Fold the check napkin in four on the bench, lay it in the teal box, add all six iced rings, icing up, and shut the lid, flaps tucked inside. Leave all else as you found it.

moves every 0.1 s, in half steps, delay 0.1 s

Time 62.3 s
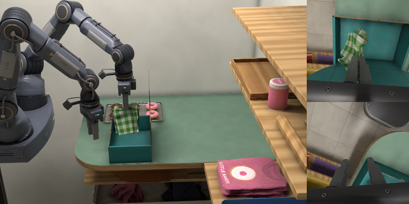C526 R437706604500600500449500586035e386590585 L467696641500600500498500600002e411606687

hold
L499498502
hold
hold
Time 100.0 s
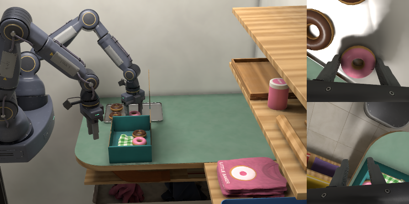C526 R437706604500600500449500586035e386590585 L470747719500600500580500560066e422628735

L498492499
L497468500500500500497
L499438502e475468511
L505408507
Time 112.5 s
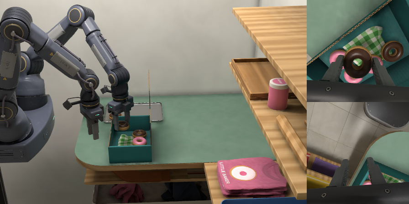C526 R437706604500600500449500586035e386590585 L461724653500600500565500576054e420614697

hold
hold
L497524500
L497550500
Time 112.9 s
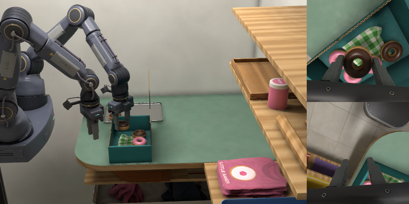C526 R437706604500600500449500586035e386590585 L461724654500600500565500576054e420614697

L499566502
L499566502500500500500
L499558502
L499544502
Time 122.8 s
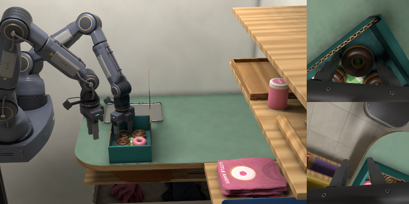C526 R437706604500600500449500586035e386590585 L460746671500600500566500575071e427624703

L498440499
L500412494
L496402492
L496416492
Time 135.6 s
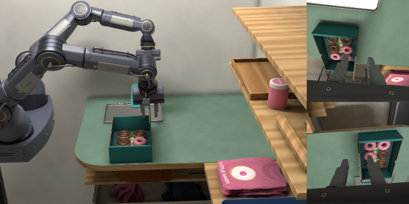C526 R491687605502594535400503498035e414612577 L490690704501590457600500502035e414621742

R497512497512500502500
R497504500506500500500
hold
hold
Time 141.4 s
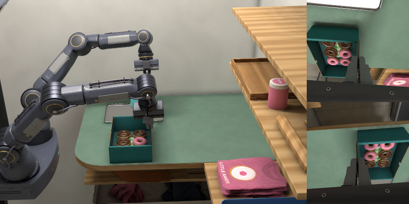C526 R491701609503591542400504498002e411653578 L489700699504591458600496502003e409656735

R494500500501506498500 L494498498500494500500
R492500501503514500500 L491498498498486499500
R486500501503524500500 L484500497498476499500
R480500502503532500500 L480500496498468499500
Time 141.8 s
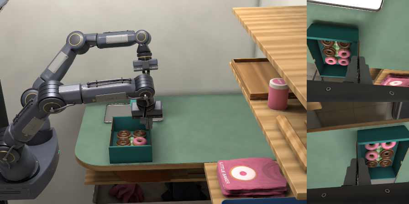C526 R490701609506591542400504505002e409651578 L488700699508590458600496509003e407655736

R479500503503538500500 L478500495497462500500
R478500505503538500500 L478500495497460500500
R479500506503538500500 L480500493498462499500
R478500507501538498500 L479500490498462499500
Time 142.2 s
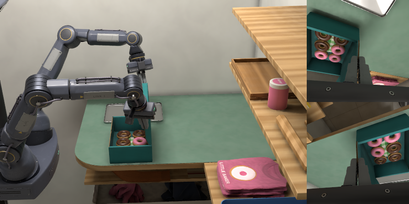C526 R486701610517590540405505531002e400645576 L484701698519590460593495535003e397648737

R479500509501538498500 L479500490498462499500
R478500510501538498500 L479500488498462499500
R480500512501538498500 L479500488498462499500
R480500512501536498500 L482500487498464499500
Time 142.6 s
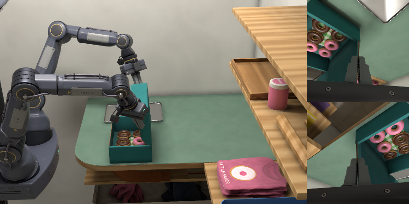C526 R482701612529589535417505556002e390639577 L480701696531589466580495559003e387642736

R481502513503538497500 L482500484498462499500
R481502516503538497500 L482500484497462497500
R481502516503536497500 L482500484498462496500
R483502517504536498500 L485500484497464497500
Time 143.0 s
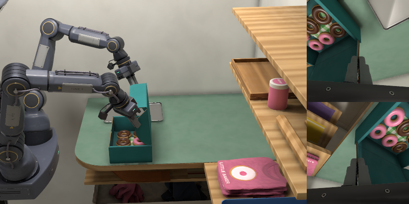C526 R479701614540588527436505577002e382635578 L477702694541587474561495579003e380637733

R483502517504536498500 L486500483497464497500
R486502517503536497500 L487500481497464497500
R487502518504536495500 L487502481495464496500
R486504520504536495500 L487502481495462496500
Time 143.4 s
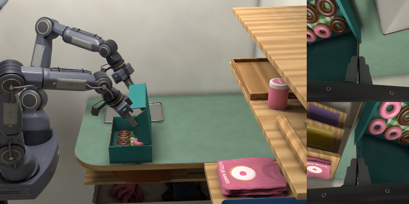C526 R476702617548586517459504591002e377633580 L474702690549586484537496593003e375635730

R486504520505536497500 L488502480497462495500
R489504519505536497500 L490502481495462496500
R490504521507536495500 L491502479494464495500
R489504519505536494500 L491504482495466493500
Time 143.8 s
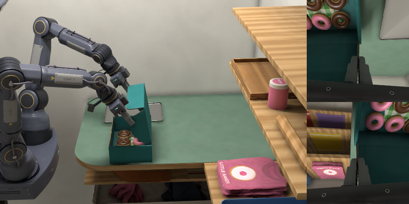C526 R474703621554584507485502599002e374632584 L472703686555583496510498599003e374633727

R486508514505528488500 L487508484495472488500
R481514510504520480500 L481512489497480482500
R475522505503512471500 L473520495499488473500
R472526500502506467500 L470524498500496466500
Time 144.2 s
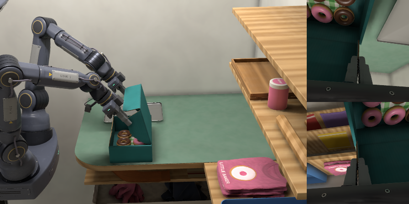C526 R471705624564577499503499600002e372631586 L470705684564577504492501600003e373632724

R473530498500502466500 L470528498501500464500
R476530498500502469500 L474528499502500467500
R479530498502502470500 L477528499502498470500
R479532498502502470500 L479530500502498470500
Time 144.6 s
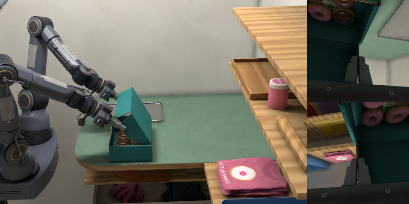C526 R465711624581559499503497600002e368630586 L464711683581559505492503600003e369631724

R484528500501502474500e521502531 L483526499501500474500
R490520499501502483500e518502528 L490516499500500482500
R494510500502502491500 L494506498
L497500497500500497500
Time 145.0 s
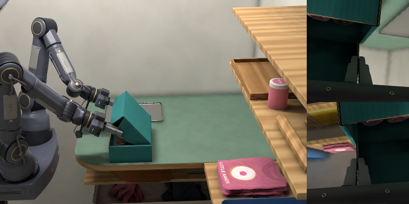C526 R463716624590544499503496600002e371630591 L461716683590544505493504600003e374632721

hold
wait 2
R500500500502500501514
hold
hold
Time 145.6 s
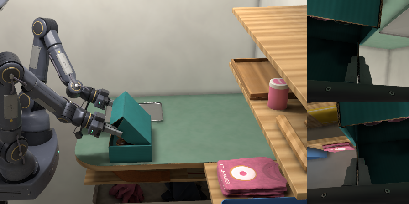C526 R462716624590543499503496600002e372630592 L461716683590544505492504600002e375632720

hold
hold
R500498500
R487492500
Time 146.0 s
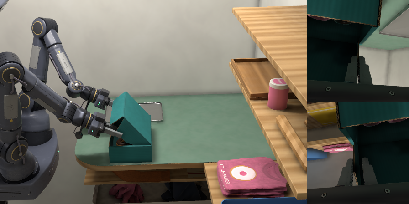C526 R463716624590544499503495600016e372630592 L461716683589544505493505600003e374632720

R462480499
R439466485
R431460457
R442460445496496505540
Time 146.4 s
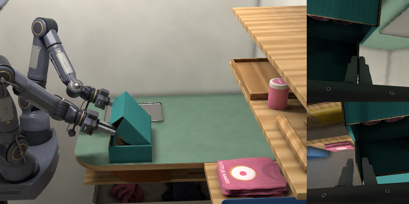C526 R454711622590544500503495600016e365630585 L461716683590544504493505600003e374632721

R467468462491486511540
R490472484486476517540
R500470497486470520540
R502466504486468520540
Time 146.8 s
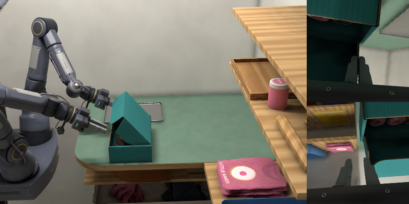C526 R448705615585552507491502600029e349637565 L461716683589544504493504600003e374632720

R503466505484468518536
R504466508483468520500
R504470508483468520500
R504474511483468520500
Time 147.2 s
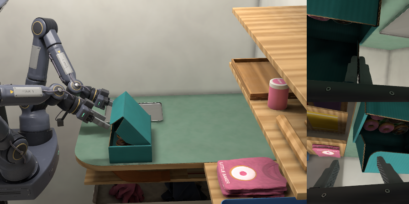C526 R449698616574564519468509594072e345640559 L461716683589544505493504600003e374632721

R505478512483468520500
R508478515485468521500
R514480517485468521500
R517482520484468518500
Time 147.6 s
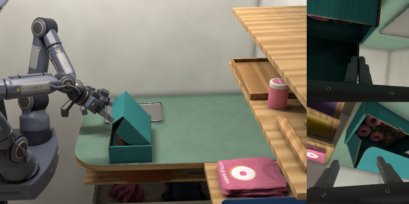C526 R451693619558577526446512583072e350638562 L461716683589544505493504600003e374632721

R519484524484470518500
R522486527484470518500
R525490529484468518500e547470608
R526492528486468520500e555482605
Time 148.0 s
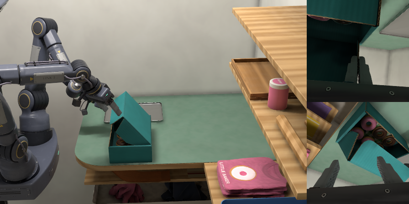C526 R456690624541587528428512568072e358632578 L461716683589544505493504600003e374632720

R528490529486468520500
R526492528486470520500
R525492529484468518500
R522494529484468518500
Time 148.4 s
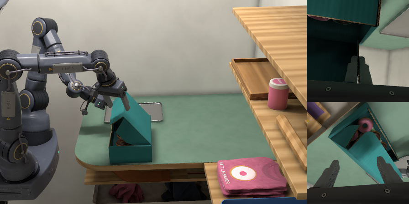C526 R462689629521594525413507549072e371630597 L461716683589544505493504600003e374632721

R518496528486470520500
R515500529486470520500
R511504530486470520500
R506508534484470518500
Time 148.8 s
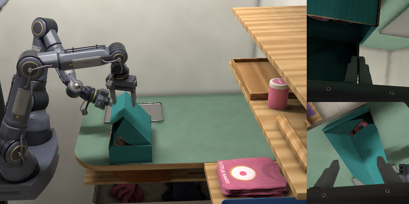C526 R466688636502598518404497527072e386634610 L461716683589544505493504600003e374632721

R500512534484470518500
R497514534486470520500
R496516533487472518500
R495514527488476514500
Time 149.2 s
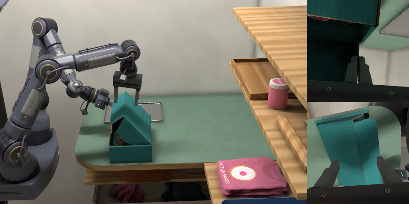C526 R467691643486599506401485507072e398642619 L461716683590544505493504600003e374632721

R494508516492486509500
R495504509496492505500
hold
hold
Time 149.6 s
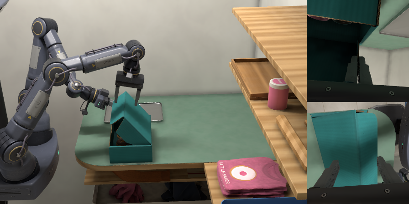C526 R466693646480598499402480498072e404647624 L461716683590544505493504600003e374632721

hold
hold
hold
R500498497
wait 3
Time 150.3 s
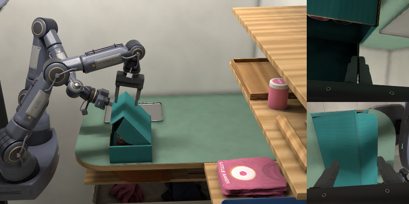C526 R466693646480598499402480498072e404647624 L461716683590544505493504600003e374632721

R494514498
R491530498
R490538499
R490538499e489494507
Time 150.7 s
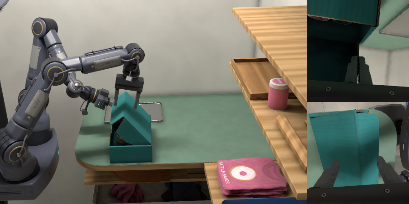C526 R466697646480598499402480498072e403646624 L461716683590544505493504600003e374632721

R490532499
R490526499
R494514498
hold
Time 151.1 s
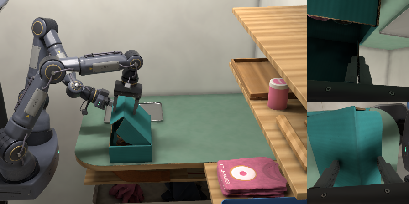C526 R464703646480598499402480498072e401645624 L461716683590544505493504600003e374632721

R498502499
hold
L498498499501500498514
hold
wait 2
